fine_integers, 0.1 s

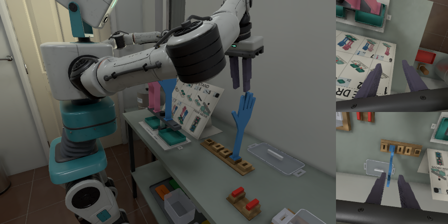R 514 -373 348, 34 1 -94, 0 100 1, 32. L 564 239 259, 0 0 -100, -37 93 0, 54. Base. Camera -17 -749 497, 48 79 -39, 86 -51 2
51388,-37309,34751,-1,27931,142,3184,56379,23927,25922,-5853,30828,45,5386,0,0,0

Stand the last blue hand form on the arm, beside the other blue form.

51755,-37927,34649,-2,27896,30,3184,56384,23967,25906,-5855,30830,45,5386,-1,4,-4
